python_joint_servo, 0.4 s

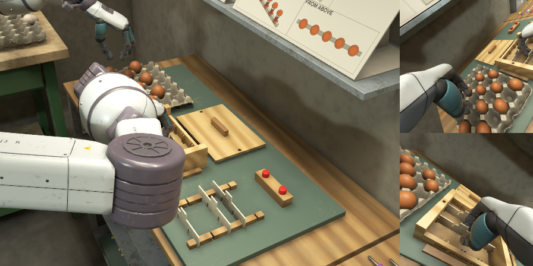R joints 111 36 -98 115 37 -82 93, 714 -34 65, 6 -2 -100, 99 -10 6, 19, tips 21 38 153, 29 77 155, 6 78 154. L joints 95 60 -61 103 72 -64 13, 781 292 174, 0 0 -100, -89 46 0, 19, tips 21 -39 153, 29 -78 155, 5 -78 154. Torso joints 418. Base. Camera 258 -919 801, 47 66 -58, 83 -56 2
right.servo_j([1.931, 0.627, -1.715, 2.014, 0.651, -1.427, 1.621])
right.gripper.move(0.019)
right.move_thumb(0.021, 0.038, 0.153)
right.move_index(0.029, 0.077, 0.155)
right.move_middle(0.006, 0.078, 0.154)
left.servo_j([1.653, 1.049, -1.067, 1.796, 1.262, -1.111, 0.225])
left.gripper.move(0.019)
left.move_thumb(0.021, -0.039, 0.153)
left.move_index(0.029, -0.078, 0.155)
left.move_middle(0.005, -0.078, 0.154)
torso.move(0.418)
base.move(0.000, 0.000, 0.000)

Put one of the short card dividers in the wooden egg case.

right.servo_j([1.970, 0.644, -1.678, 2.044, 0.708, -1.460, 1.594])
right.move_thumb(0.021, 0.039, 0.153)
right.move_middle(0.006, 0.077, 0.154)
left.servo_j([1.652, 1.050, -1.068, 1.797, 1.262, -1.110, 0.225])
left.move_thumb(0.021, -0.038, 0.153)
left.move_index(0.029, -0.079, 0.155)
